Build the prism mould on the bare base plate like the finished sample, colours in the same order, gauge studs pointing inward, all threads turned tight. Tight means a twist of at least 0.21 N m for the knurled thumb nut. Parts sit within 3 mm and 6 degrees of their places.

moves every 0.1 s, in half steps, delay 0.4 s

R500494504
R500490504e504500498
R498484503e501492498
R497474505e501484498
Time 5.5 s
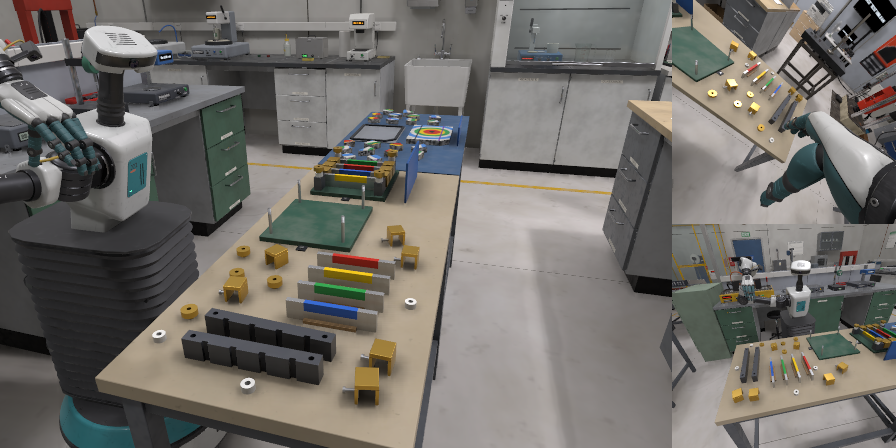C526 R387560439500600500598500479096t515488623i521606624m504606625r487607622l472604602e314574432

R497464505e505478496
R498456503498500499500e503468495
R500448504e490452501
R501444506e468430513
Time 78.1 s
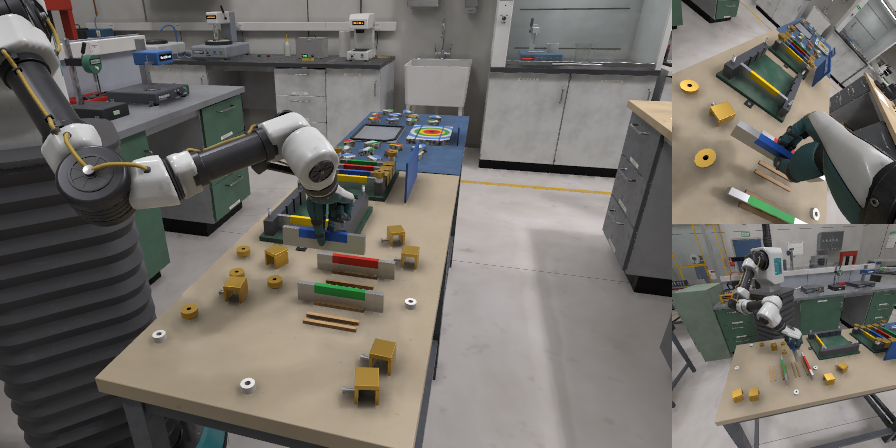C526 R494604460498600501527499596005t515536624i523556626m506556625r490542556l478542551e415562414

R482494632502500501500
R483504626502500501500
R482514616502500501500
R485524589
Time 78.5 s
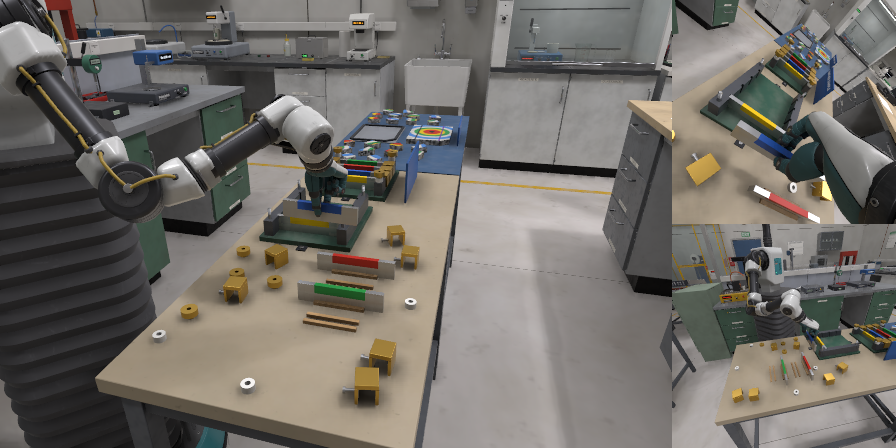C526 R491602487497600502527499596005t515536624i523556626m506556625r490542556l478542551e416573437

R489528564503500499500
R494524536
R497514517
R497502505
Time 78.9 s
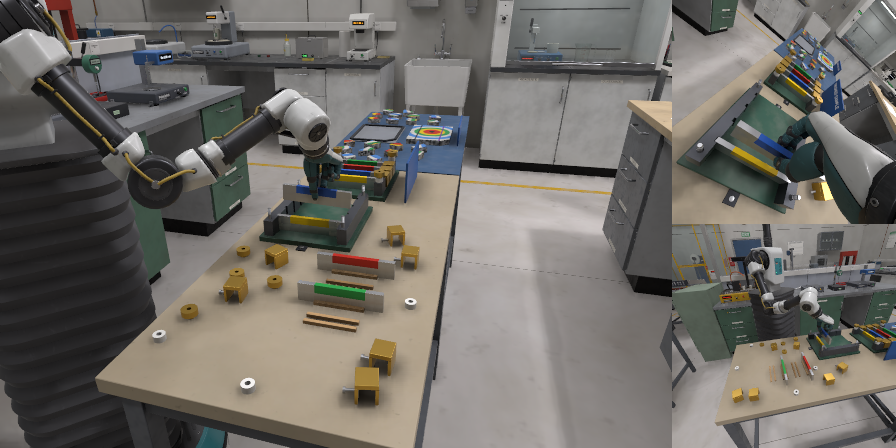C526 R488604513496600503527498596005t515536624i523556626m506556625r490542556l478542551e414576463

hold
R497494501
hold
hold
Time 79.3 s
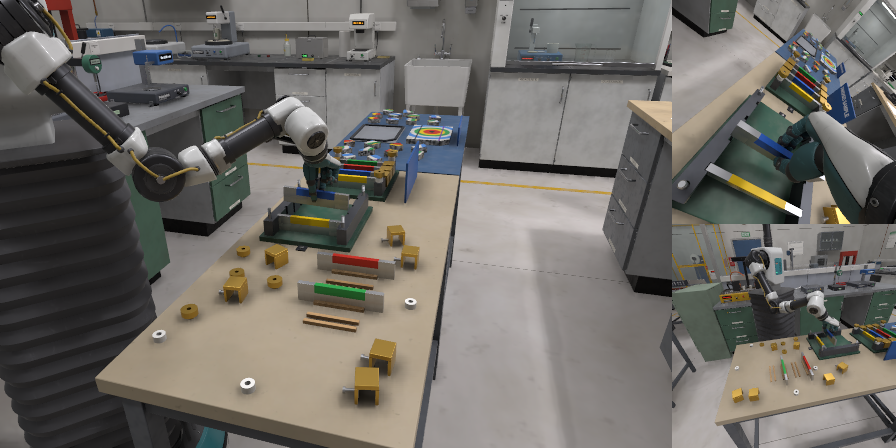C526 R487609522496600504527497596005t515536624i523556626m506556625r490542556l478542551e412576471

R497496501
R496500500
R496504500500502500500
R498506499
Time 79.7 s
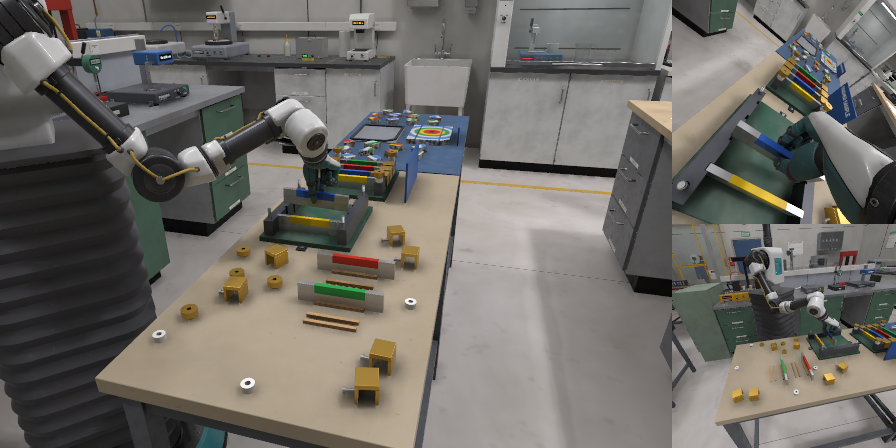C526 R487610522496600504527497596005t515536624i523556626m506556625r490542556l478542551e412576471

R500504500
R500500500499500497500
R500500500
R497502501499500494500
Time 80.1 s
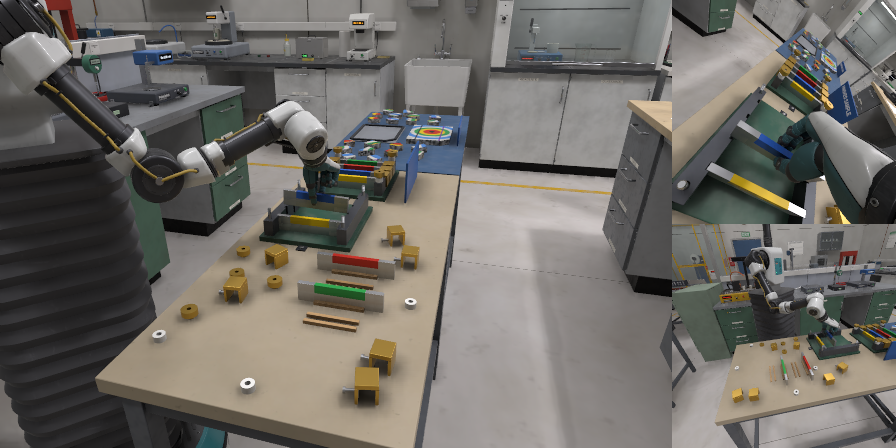C526 R487612522496600504528497596005t515536624i523556626m506556625r490542556l478542551e411577471

R497502501499500494500t501519493r500501500
R497500501499500494500
hold
hold
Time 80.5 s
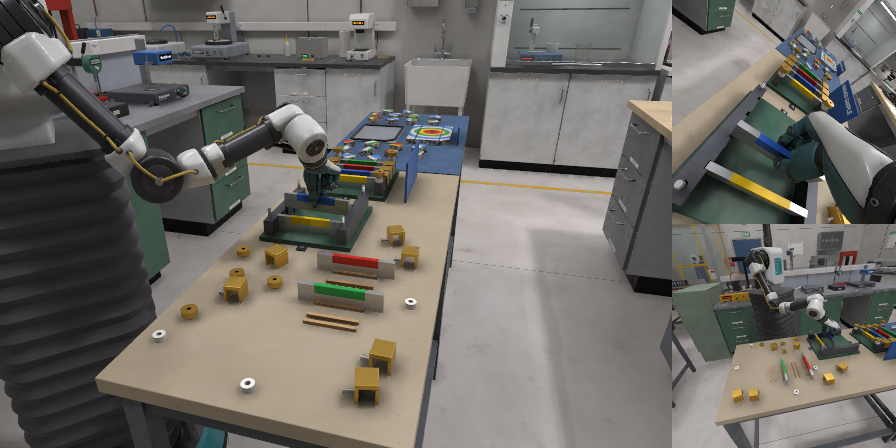C526 R487613522497600504528497596005t515536624i523556626m506556625r490542556l478542551e411577471

hold
R498504499
R497516501
R497528501500500500500
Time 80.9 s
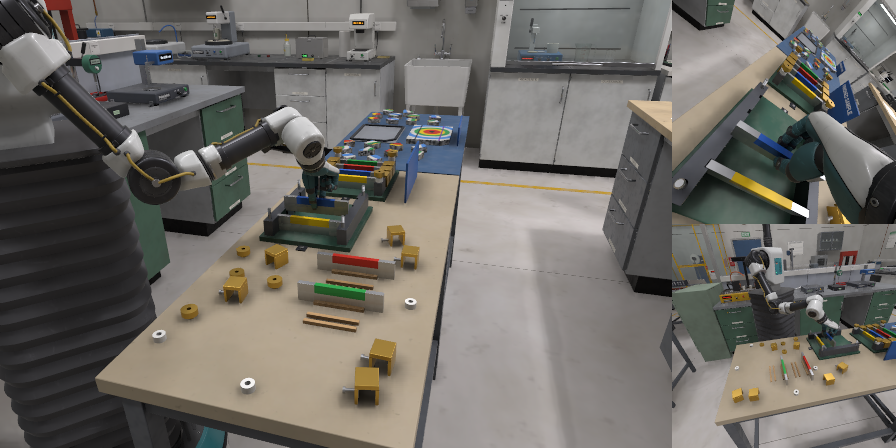C526 R487614522499600504528497596005t515536624i523556626m506556625r490543556l478542551e409578471

R500532500
R498528499
R498514499
R497502501500500500500
